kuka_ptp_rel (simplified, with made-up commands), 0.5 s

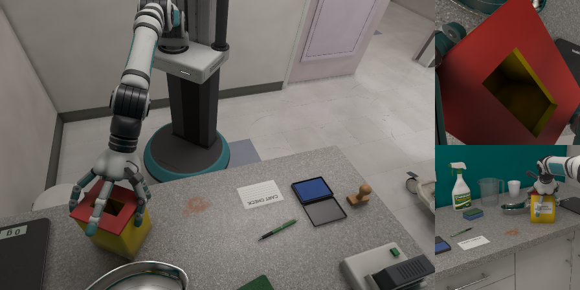R joints -29 57 43 -18 45 120, 848 370 126, 61 8 -79, 14 -99 0, 130, tips 0 -73 149, 108 -35 133, 42 60 148, -42 59 148, -108 -35 133. Torso joints 633. Camera 1006 710 680, -62 -29 -73, -47 88 4

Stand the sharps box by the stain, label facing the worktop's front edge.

PTP_REL {A1 0.00, A2 -0.42, A3 -5.86, A4 1.65, A5 6.00, A6 -2.48}
GRIP(112.8)
SET_thumb({thumb_x 0.0, thumb_y 3.5, thumb_z -1.5})
SET_index({index_x -9.6, index_y 3.1, index_z 6.5})
SET_middle({middle_x -0.4, middle_y -4.0, middle_z -1.4})
SET_ring({ring_x 2.4, ring_y -4.6, ring_z -0.9})
SET_little({little_x 9.6, little_y 3.1, little_z 6.5})
